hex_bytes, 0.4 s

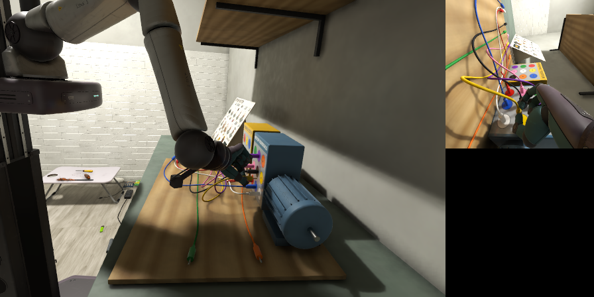R 82 243 596, 72 66 23, -8 -25 97, 1, tips 17 35 106, 19 57 109, 6 45 62, -10 44 56, -22 42 51. Base. Camera 1154, 2 26 97, 100 -6 0

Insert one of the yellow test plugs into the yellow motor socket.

7BD80B84189F785883FFF800800800800800800800800800800800800800800800800800800
